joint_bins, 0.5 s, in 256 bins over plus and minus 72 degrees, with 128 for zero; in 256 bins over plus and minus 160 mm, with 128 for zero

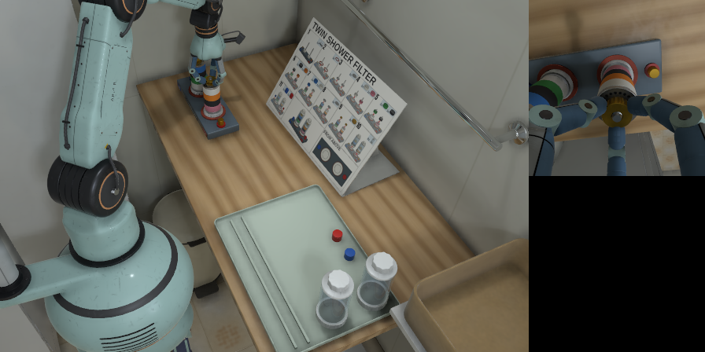R joints 43 26 93 7 55 166, 377 -351 1005, 0 0 -100, -84 54 0, 23, tips 0 -20 146, 17 10 146, -17 10 146. Torso joints 278. Base. Camera -811 -107 1950, 63 -22 -75, -32 -95 1

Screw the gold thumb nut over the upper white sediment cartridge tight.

128 128 128 128 128 128 54 128 111 134 145 140 137 110 138 137 128 128 128 128
